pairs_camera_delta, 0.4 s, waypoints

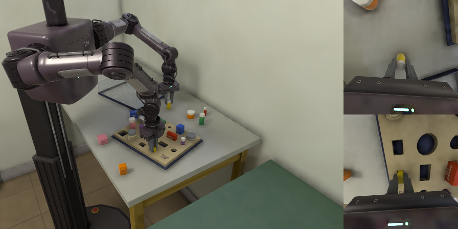R -83 148 1173, -2 86 51, 65 -38 66, 13. L -17 -75 1542, -1 86 51, -93 17 -32, 22. Base. Camera 771, 2 -86 -51

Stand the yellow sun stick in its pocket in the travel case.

R: position x=+0 y=+6 z=+3 grip=-3 | L: position x=+0 y=+0 z=+0 grip=-4 | base forward=+0 left=+0 turn_left=+0.0
